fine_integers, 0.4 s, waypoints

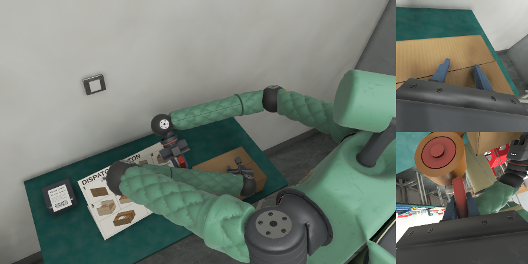R 556 115 279, -77 6 -64, -20 -97 15, 22. L 504 -151 129, 65 -49 -58, -60 -80 0, 55. Base. Camera -5 591 1375, 48 -45 -75, -65 -76 5
55643,11537,27899,27768,-3792,-13152,2186,50367,-15107,12929,24334,-8061,12519,5489,0,0,0

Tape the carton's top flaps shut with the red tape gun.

55679,11325,28031,27768,-3788,-13171,0,50363,-15019,12535,24421,-8098,12431,5489,7,0,5
